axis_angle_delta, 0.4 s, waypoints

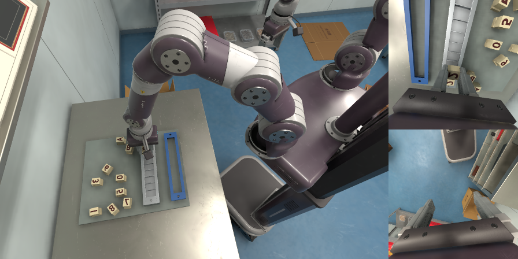R 323 -136 229, 0 0 -100, 0 100 0, 94. L 341 459 83, 3 7 -100, 51 86 8, 28. Base. Camera -24 551 806, 38 -34 -86, -64 -76 1

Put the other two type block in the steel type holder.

right position: 0.0 0.0 0.0
left position: 0.0 0.0 -1.2; rotation: -0.85 -0.49 -0.20 0.1; gripper: 0.0
base: 0.0 0.0 0.0
